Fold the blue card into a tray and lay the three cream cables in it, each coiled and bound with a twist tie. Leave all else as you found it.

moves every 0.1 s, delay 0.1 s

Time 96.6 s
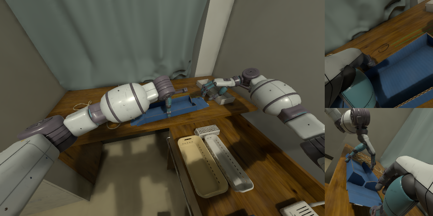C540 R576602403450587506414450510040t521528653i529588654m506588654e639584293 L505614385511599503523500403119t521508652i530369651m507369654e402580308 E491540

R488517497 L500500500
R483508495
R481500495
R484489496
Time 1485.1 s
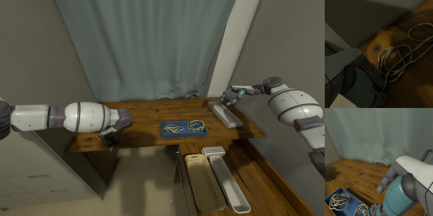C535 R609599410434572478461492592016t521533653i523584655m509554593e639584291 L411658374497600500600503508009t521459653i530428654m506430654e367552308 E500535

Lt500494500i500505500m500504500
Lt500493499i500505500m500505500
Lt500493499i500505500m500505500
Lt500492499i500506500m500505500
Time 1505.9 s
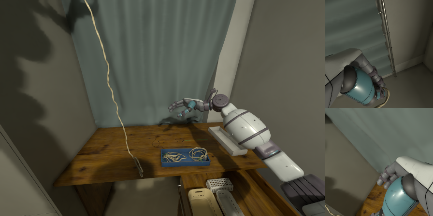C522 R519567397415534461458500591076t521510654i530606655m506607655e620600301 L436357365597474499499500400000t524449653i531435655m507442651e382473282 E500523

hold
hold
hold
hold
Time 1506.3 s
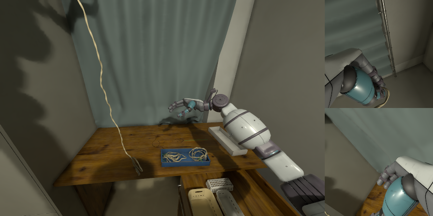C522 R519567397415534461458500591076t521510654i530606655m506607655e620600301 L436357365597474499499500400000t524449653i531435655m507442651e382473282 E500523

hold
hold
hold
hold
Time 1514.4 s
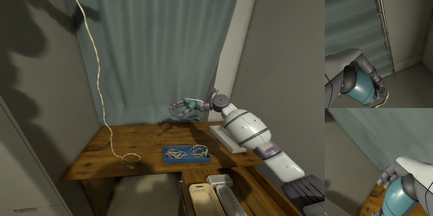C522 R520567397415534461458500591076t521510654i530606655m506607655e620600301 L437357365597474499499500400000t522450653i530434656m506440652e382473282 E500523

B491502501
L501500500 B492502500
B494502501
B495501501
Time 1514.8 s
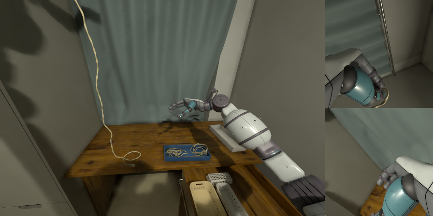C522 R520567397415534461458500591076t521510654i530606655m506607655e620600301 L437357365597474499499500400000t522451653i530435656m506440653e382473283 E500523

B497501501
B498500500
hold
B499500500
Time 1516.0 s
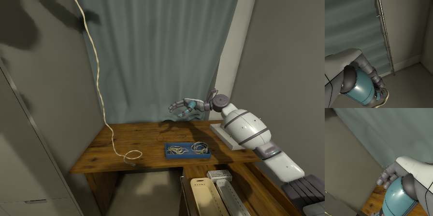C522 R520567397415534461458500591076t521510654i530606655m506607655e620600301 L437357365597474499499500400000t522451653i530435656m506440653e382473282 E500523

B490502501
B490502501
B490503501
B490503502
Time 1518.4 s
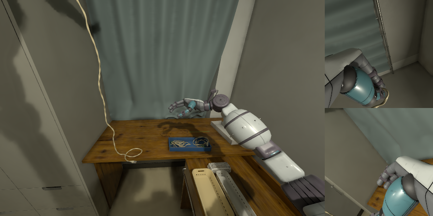C522 R520567397415534461458500591076t521510654i530606655m506607655e620600301 L437357365597474499499500400000t522451653i530435656m506440653e382473283 E500523

B492502501
B493502501
B494501501
B496501501
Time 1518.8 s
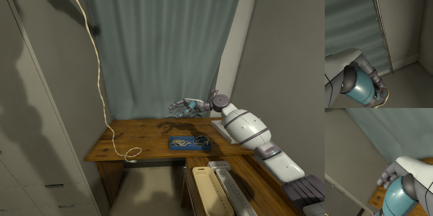C522 R520567397415534461458500591076t521510654i530606655m506607655e620600301 L437357365597474499499500400000t522451653i530435656m506440653e382473282 E500523

B497501500
hold
hold
B498500500
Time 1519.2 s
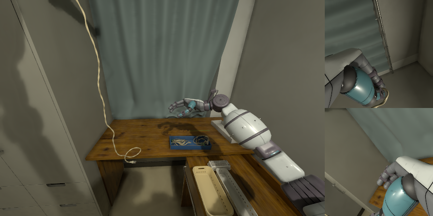C522 R520567397415534461458500591076t521510654i530606655m506607655e620600301 L437357365597474499499500400000t522451653i530435656m506440653e382473283 E500523

B496501501
B494502501
B493502501
B492502501
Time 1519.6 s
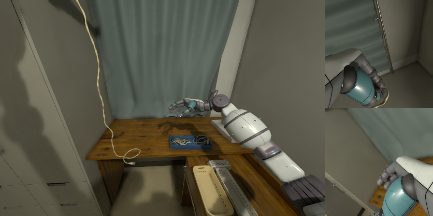C522 R520567397415534461458500591076t521510654i530606655m506607655e620600301 L437357365597474499499500400000t522451653i530435656m506440653e382473282 E500523

B491502501
B491502501
B490502501
B490503501
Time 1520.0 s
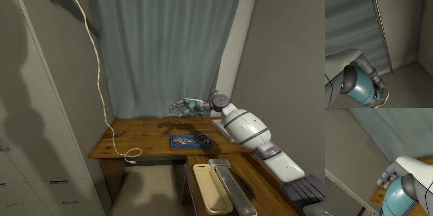C522 R520567397415534461458500591076t521510654i530606655m506607655e620600301 L437357365597474499499500400000t522451653i530435656m506440653e382473282 E500523

B490503501
B490503502
B490502502
B491502501
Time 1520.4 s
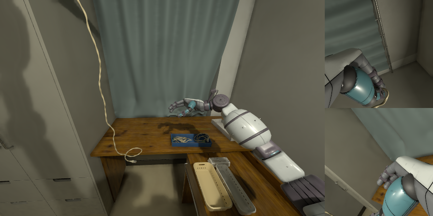C522 R520567397415534461458500591076t521510654i530606655m506607655e620600301 L437357365597474499499500400000t522451653i530435656m506440653e382473283 E500523

B493502501
B494502501
B495501500
hold
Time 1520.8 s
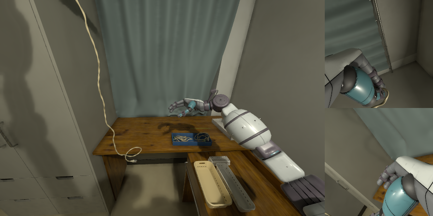C522 R520567397415534461458500591076t521510654i530606655m506607655e620600301 L437357365597474499499500400000t522451653i530435656m506440653e382473283 E500523

B499500500
B499500501
B498501501
B497501500
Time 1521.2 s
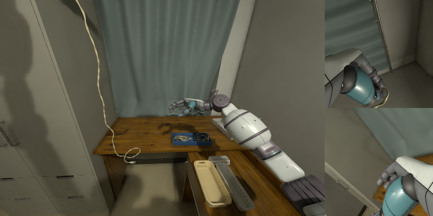C522 R520567397415534461458500591076t521510654i530606655m506607655e620600301 L437357365597474499499500400000t522451653i530435656m506440653e382473282 E500523

B495501500
B493502501
B492502501
B491502501
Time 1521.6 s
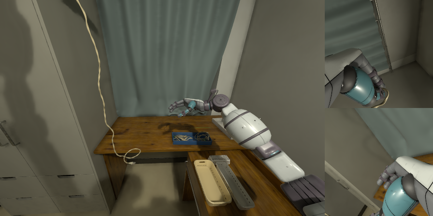C522 R520567397415534461458500591076t521510654i530606655m506607655e620600301 L437357365597474499499500400000t522451653i530435656m506440653e382473282 E500523

B490502501
B490503502
B490503501
B490502501
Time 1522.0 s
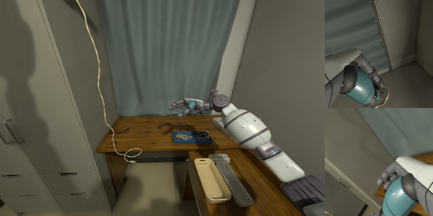C522 R520567397415534461458500591076t521510654i530606655m506607655e620600301 L437357365597474499499500400000t522451653i530435656m506440653e382473282 E500523

B490502501
B491502502
B492502501
B493502501
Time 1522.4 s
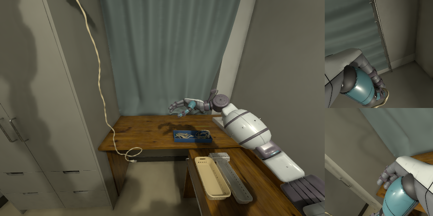C522 R520567397415534461458500591076t521510654i530606655m506607655e620600301 L437357365597474499499500400000t522451653i530435656m506440653e382473283 E500523

B494502501
B495501501
B497501500
hold
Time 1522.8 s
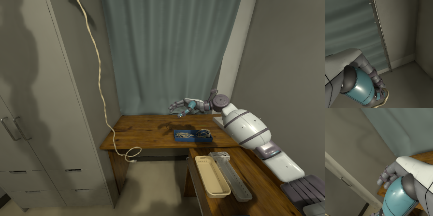C522 R520567397415534461458500591076t521510654i530606655m506607655e620600301 L437357365597474499499500400000t522451653i530435656m506440653e382473283 E500523

B499500500
B498500500
B496501501
B495502501
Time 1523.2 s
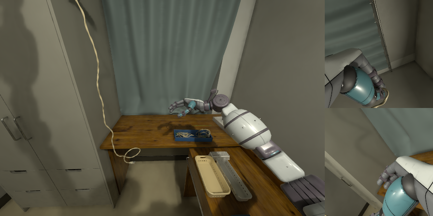C522 R520567397415534461458500591076t521510654i530606655m506607655e620600301 L437357365597474499499500400000t522451653i530435656m506440653e382473282 E500523

B493502501
B492502501
B491502501
B490502501
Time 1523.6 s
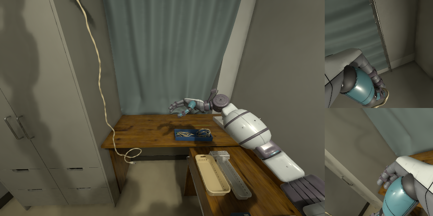C522 R520567397415534461458500591076t521510654i530606655m506607655e620600301 L436357365597474499499500400000t522451653i530435656m506440653e382473282 E500523

B490502501
B490503501
B490503501
B490503501
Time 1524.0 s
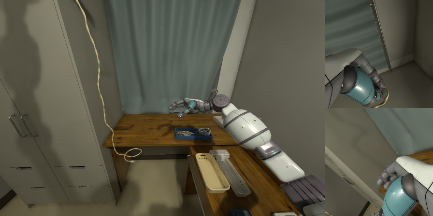C522 R520567397415534461458500591076t521510654i530606655m506607655e620600300 L437357365597474499499500400000t522451653i530435656m506440653e382473282 E500523

B491502501
B492502501
B493502501
B494501501
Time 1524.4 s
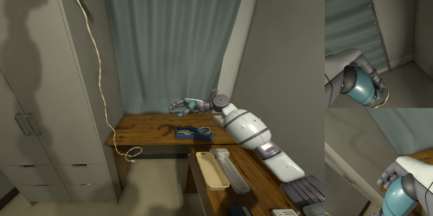C522 R520567397415534461458500591076t521510654i530606655m506607655e620600301 L436357365597474499499500400000t522451653i530435656m506440653e382473283 E500523

B495501501
hold
hold
B499500500
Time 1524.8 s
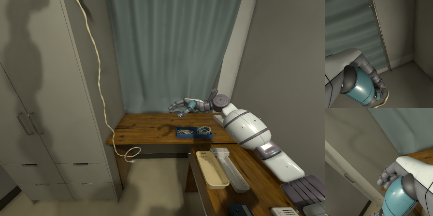C522 R520567397415534461458500591076t521510654i530606655m506607655e620600301 L437357365597474499499500400000t522451653i530435656m506440653e382473283 E500523

B498500500
B496501500
B494502501
B493502501
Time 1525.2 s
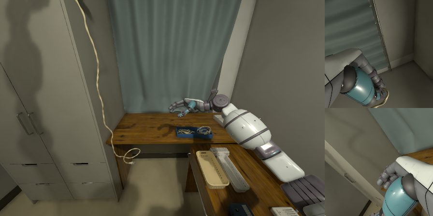C523 R520567397415534461458500591076t521510654i530606655m506607655e620600300 L437357365597474499499500400000t522451653i530435656m506440653e382473282 E500523

B492502501
B491502501
B490502501
B490503501
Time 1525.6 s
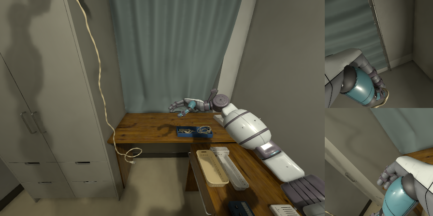C522 R520567397415534461458500591076t521510654i530606655m506607655e620600301 L436357365597474499499500400000t522451653i530435656m506440653e382473283 E500523

B490503501
B490503502
B490502502
B491502501
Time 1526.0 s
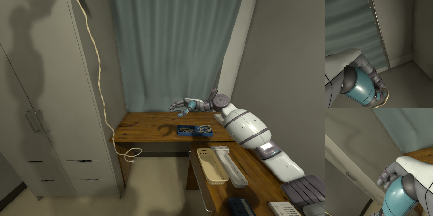C522 R520567397415534461458500591076t521510654i530606655m506607655e620600301 L437357365597474499499500400000t522451653i530435656m506440653e382473282 E500523

B492502501
B493502501
B494501501
B496501500
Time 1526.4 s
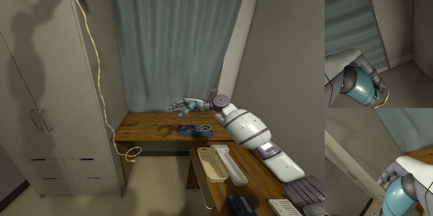C522 R520567397415534461458500591076t521510654i530606655m506607655e620600301 L437357365597474499499500400000t522451653i530435656m506440653e382473283 E500523

hold
B499500500
B497501501
B494501501
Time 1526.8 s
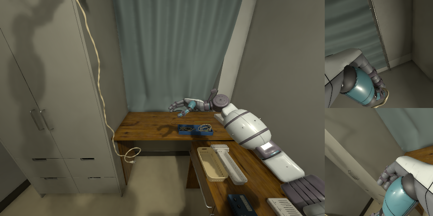C522 R520567397415534461458500591076t521510654i530606655m506607655e620600301 L437357365597474499499500400000t522451653i530435656m506440653e382473283 E500523

B493502501
B494502500
hold
hold
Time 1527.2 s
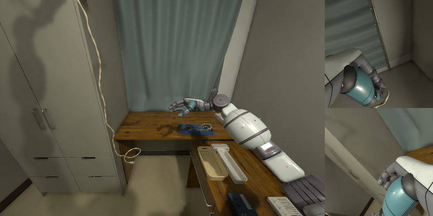C522 R520567397415534461458500591076t521510654i530606655m506607655e620600301 L437357365597474499499500400000t522451653i530435656m506440653e382473282 E500523

hold
hold
hold
hold
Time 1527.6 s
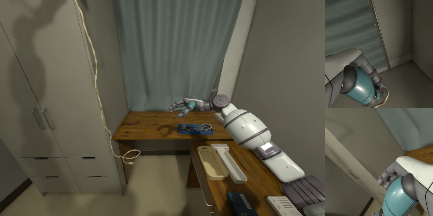C522 R520567397415534461458500591076t521510654i530606655m506607655e620600301 L437357365597474499499500400000t522451653i530435656m506440653e382473282 E500523

hold
hold
hold
hold
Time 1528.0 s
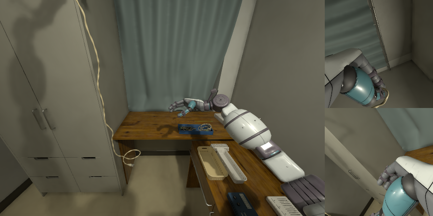C522 R520567397415534461458500591076t521510654i530606655m506607655e620600301 L437356365597474499499500400000t522451653i530435656m506440653e382473283 E500523

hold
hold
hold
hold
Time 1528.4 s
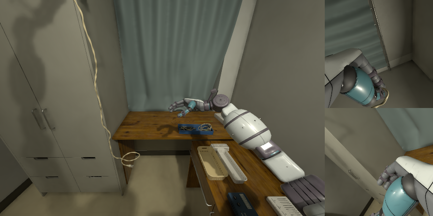C522 R520567397415534461458500591076t521510654i530606655m506607655e620600301 L437357365597474499499500400000t522451653i530435656m506440653e382473282 E500523

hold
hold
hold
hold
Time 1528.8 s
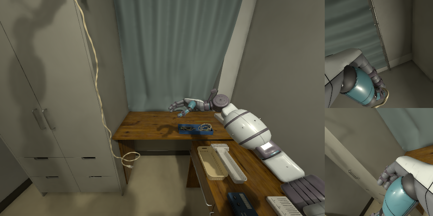C522 R520567397415534461458500591076t521510654i530606655m506607655e620600301 L437357365597474499499500400000t522451653i530435656m506440653e382473283 E500523

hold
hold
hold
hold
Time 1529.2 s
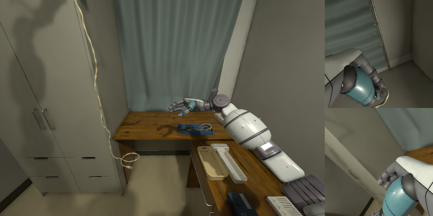C522 R520567397415534461458500591076t521510654i530606655m506607655e620600301 L437357365597474499499500400000t522451653i530435656m506440653e382473282 E500523

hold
L501504502
R501498502 L507521507
R502496504499501501500 L512541514500501501500
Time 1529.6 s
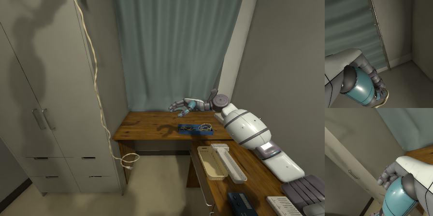C522 R520567397415534461458500591076t521510654i530606655m506607655e620600301 L437357365597474499499500400000t522451653i530435656m506440653e382473283 E500523

R502496506499501502500 L514553520t501485495i499513495m500501499e470538507
R502496506499501502500 L514554521t501483494i499515494m500502499e473536506
R503495506 L516554519500501501500t501480492i499517493m500503498e477536507
R504494505500501502500 L518552517t502477491i499519492e481534507
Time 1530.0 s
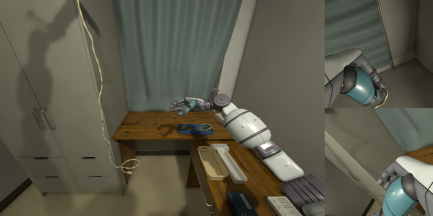C522 R521565398414532461459500591076t521510654i530606655m506607655e620600301 L443376372597475499499500400000t522450653i529435656m506440652e371487285 E500523

R504495504500501502500 L518552517500502501500t502475490i499521491m501504498e483531504
R504497504499501502500 L517554518t503472488i500523490m501504498
R503495505499501502500 L516553519500501502500
R502496505499501502500 L516554520500501502500i496522490
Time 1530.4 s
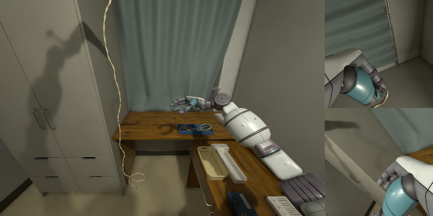C522 R522564401412530462460500592076t521510654i530606655m506607655e619600303 L449396379597475498497500400000t523449653i531435656m506442652e363501288 E500523

R502495505 L516553519e492527507
R504495505499501502500 L517553519500501501500e493526505
R504494505 L517552517500501501500e495525507
R503496505499501502500 L517553518500502501500e496526507
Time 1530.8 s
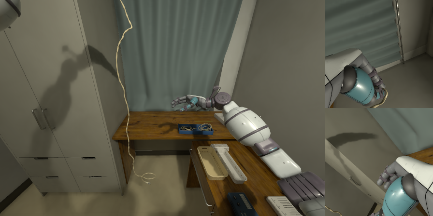C522 R524561403411527463462500592076t521510654i530606655m506607655e618599303 L457421387597477497497500400000t522449652i529435655m507442651e359512290 E500523

R503495505 L516552518500502501500e499526510
R503495505499501502500 L516552519500501501500e500527510
R504495505 L517553519500501501500t503476490i499521491m500502499e501527510
R503497505499501502500 L517554519500501501500t502480493i499518493m500501500
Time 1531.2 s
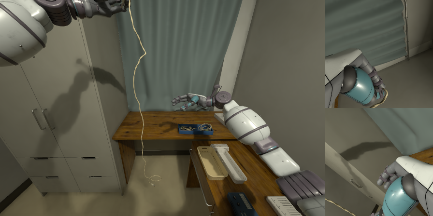C522 R525558405410524464463500593076t521510654i530606655m506607655e618598304 L464443394598479495495500400000t522449652i529435655m507442651e358523294 E500523

R503495505 L517553518500501501500t502477491i498519492m500501499
R503495505499501502500 L517553518500501501500t500478491i496518492
R504495505 L517552518500501501500t501485494i499515494m500499500
R503496505499501502500 L517553519t500488496i498513495m500499501e507528511
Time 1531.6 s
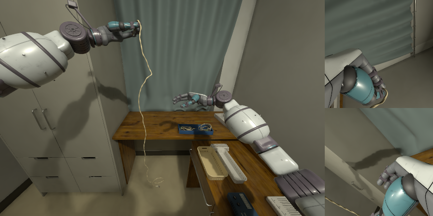C522 R526557407409522464464500593076t521510654i530606655m506607655e617598305 L471466402598480494494500400000t523449653i531435656m506442651e359536298 E500523

R503495505500501502500 L516552519500501501500
R503496505500501502500 L516553519t501487496i499514495
R503495505499501502500 L517552518t501488496i500513495
R503495505 L517553518500501501500
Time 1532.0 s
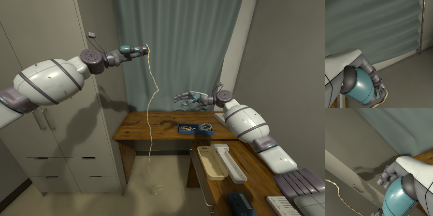C522 R527554409408519465465500594076t521510654i530606655m506607655e616598306 L478488409598481492492500400000t522449653i529434656m506441652e363549303 E500523

R503495505499501501500 L517553519e515533511
R503495505500501502500 L515549517
L510532511t501487495i499514495
L504512504t500489496i499513495
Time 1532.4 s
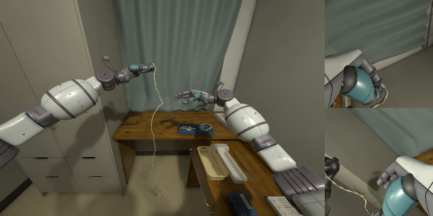C522 R528553411407517466466500594076t521510654i530606655m506607655e615597307 L484507416598483491491500400000t522449653i531434656m506441652e369563308 E500523

Lt501487496i498514495
Lt500488496i498513495
hold
hold
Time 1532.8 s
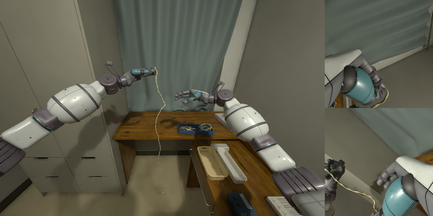C522 R529552412407516466466500594076t521510654i530606655m506607655e615597307 L486513418598482491491500400000t522449653i530434656m506440652e371565309 E500523

hold
R500501501
hold
hold
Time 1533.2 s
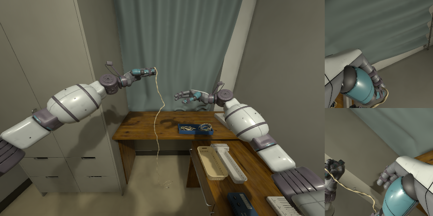C522 R529552412407516466466500594076t521510654i530606655m506607655e615597306 L486513418598482491491500400000t522449653i530434656m506440652e371565308 E500523

hold
hold
hold
hold
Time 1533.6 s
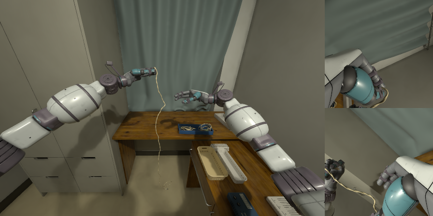C522 R529552412407516466466500594076t521510654i530606655m506607655e615597307 L486513418598482491491500400000t522449653i530434656m506440652e371565308 E500523

hold
hold
hold
hold
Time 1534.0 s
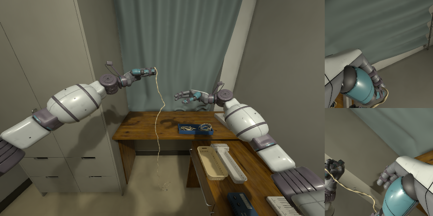C522 R529552412407516466466500594076t521510654i530606655m506607655e615597307 L486513418598482491491500400000t522449653i530434656m506440652e371565308 E500523

hold
hold
R482505501
R465510501
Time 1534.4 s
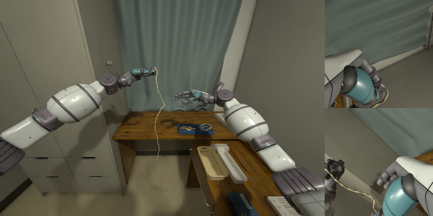C522 R529552412407516466466500594076t521510654i530606655m506607655e615597307 L486513418598482491491500400000t522449653i530434656m506440652e371565308 E500523

R454512500
R455509500e485505506
R457508499
R460506498
